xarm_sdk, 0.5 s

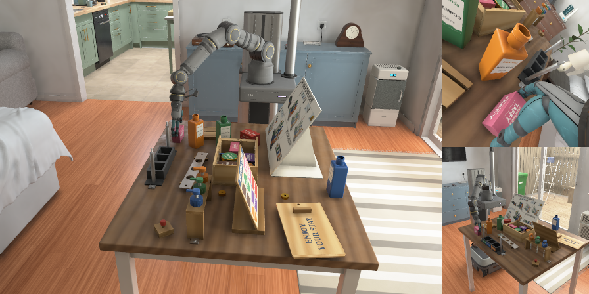R 482 -348 56, -25 -4 -97, 97 -5 -24, 81, tips 12 -11 103, 17 90 104, 4 89 105. Base. Camera 1923 -19 692, -89 -9 -44, -10 99 1
arm.set_servo_cartesian([482.5, -348.4, 56.5, -165.9, 2.9, 87.7])
arm.set_gripper_position(850)
arm.move_thumb(12.4, -11.0, 103.1)
arm.move_index(17.4, 89.7, 103.8)
arm.move_middle(3.6, 89.3, 105.2)
base.move(0.0, 0.0, 0.0)

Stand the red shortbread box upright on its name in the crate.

arm.set_servo_cartesian([482.4, -347.8, 106.1, -165.8, 2.8, 87.7])
arm.move_thumb(12.6, -11.3, 102.8)
arm.move_index(17.3, 89.6, 103.8)
arm.move_middle(3.6, 89.2, 105.1)
base.move(0.0, 0.1, 0.0)
